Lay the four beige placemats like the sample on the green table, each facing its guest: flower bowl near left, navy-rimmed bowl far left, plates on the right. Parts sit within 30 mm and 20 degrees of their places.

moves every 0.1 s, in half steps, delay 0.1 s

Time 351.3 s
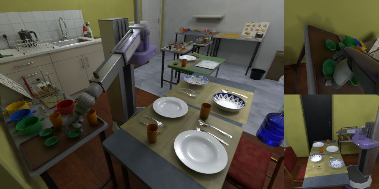C533 R401647384500600500400500492050t515513622i524579623m506577623r492530573l483531565e437589413

R502474500t501516497i499490499m500491498r500499496l501500496
R500456500m500492498r500499496l501500496
R500434502r500499496l501500497
R500418502r500499496l500500497
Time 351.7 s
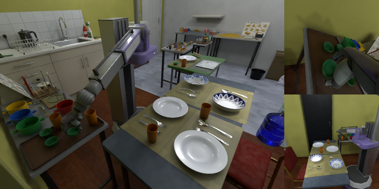C533 R401639384500600500400500492049t515513622i524579623m506577623r492529569l484530560e437583413

R502412501r500500496
R502412501
R502428501r500500496l500501499
R502448500
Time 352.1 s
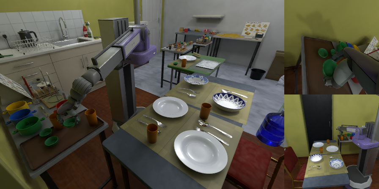C533 R401625384500600500400500492049t515513622i524579623m506577623r492529566l483531557e438572413

R500470500
hold
hold
R502498501
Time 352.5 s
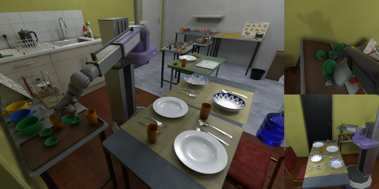C533 R401619384500600500400500492049t515513622i524579623m506577623r492529564l483531556e437566413

hold
R505498503
R512496507
R524494515
R544494529
R563494540
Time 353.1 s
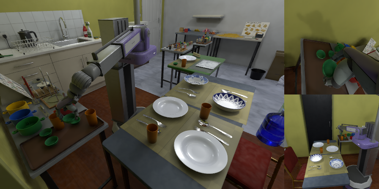C533 R404619386500600500400500492049t515513622i524579623m506577623r492529564l483531556e441565416

R583496554
R597496561
R602498566
R604498566
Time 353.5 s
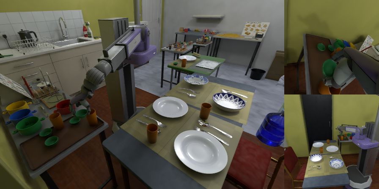C533 R420618396500600499400499492049t515513622i524579623m506577623r492529564l483531556e457565428

R606498565
R606498565
R604500566
R604500564
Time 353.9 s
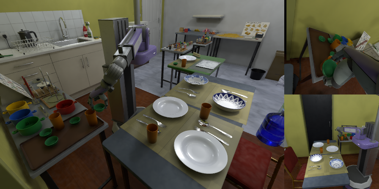C533 R438618407499600499400499492049t515513622i524579623m506577623r492529564l483531556e471564438

R605500561
R608498556
R610498548
R612500537
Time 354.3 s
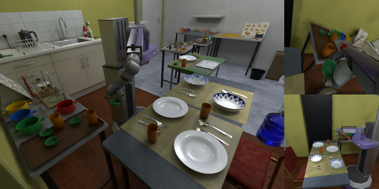C533 R459618419499600499400499492049t515513622i524579623m506577623r492529564l483531556e488564450

R616500528
R619500523
R621500525
R620500527
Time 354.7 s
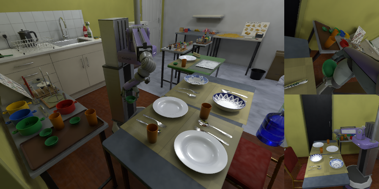C533 R484618425499600499400499492049t515513622i524579623m506577623r492529564l483531556e510564456

R617500534
R616500540
R614500545
R612500549t500516497
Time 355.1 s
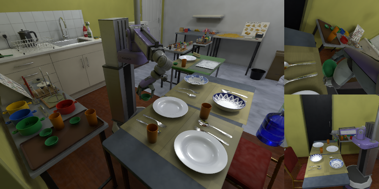C533 R504618431499600499400499492049t515513622i524579623m506577623r492529564l483531556e524564460

R610500556
R607500561
R601502569
R595504572
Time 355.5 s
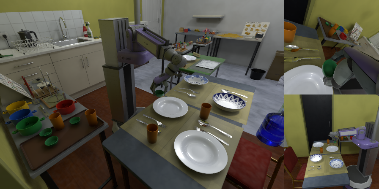C533 R528618443499600499400499492049t515513622i524579623m506577623r492529564l483531556e545564471

R589512580
R579520582
R570534588
R563546590
